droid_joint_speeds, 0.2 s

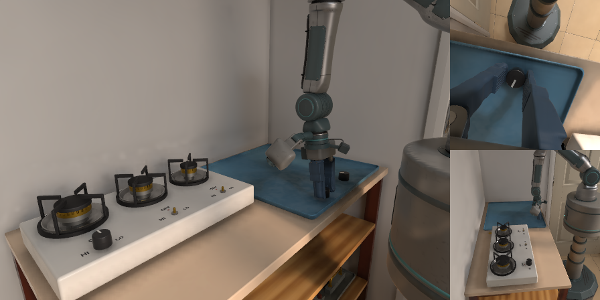R joints -5 47 129 -2 13 -1, 380 28 26, -16 -2 -99, -14 99 0, 33. Torso joints 317. Base. Camera -118 664 387, 81 -51 -28, -54 -84 -3

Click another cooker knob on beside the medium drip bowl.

[-0.39, -0.19, -0.09, 0.20, 0.28, 0.12, 0.68, 0.000, 0.000, 0.000, 0.00]
